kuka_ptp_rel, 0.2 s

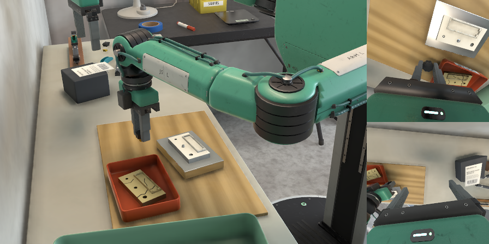R joints 112 45 -98 88 -75 98 -137, 631 -288 247, 0 0 -100, 0 -100 0, 110. L joints 84 7 -83 82 83 -95 77, 596 -67 72, 0 1 -100, -6 100 1, 27. Torso joints 510. Camera 940 818 604, -40 -78 -47, -88 47 -3

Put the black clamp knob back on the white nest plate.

L: PTP_REL {A1 -0.28, A2 1.90, A3 1.38, A4 3.62, A5 0.24, A6 -1.13, A7 13.57}
L: GRIP(16.9)
